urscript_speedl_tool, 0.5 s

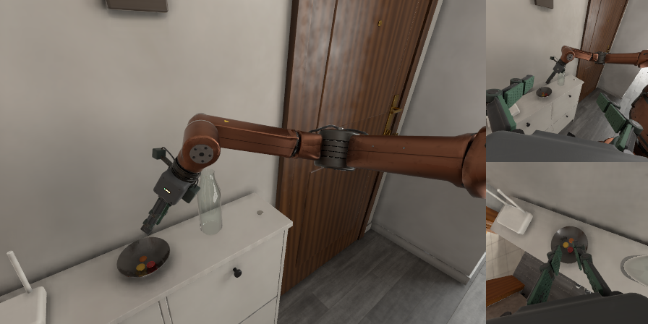R -230 418 475, -54 84 6, 25 10 96, 30. L -174 136 30, 18 26 95, 96 17 -23, 138. Camera 574, 0 46 89, 100 0 0

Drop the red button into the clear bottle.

speedl(in_tool([-0.044, -0.015, 0.139, -0.14, -0.15, 0.00]), a=5) # right
rq_move(200) # right
speedl(in_tool([0.000, 0.000, 0.000, 0.00, 0.00, 0.00]), a=5) # left
rq_move(0) # left
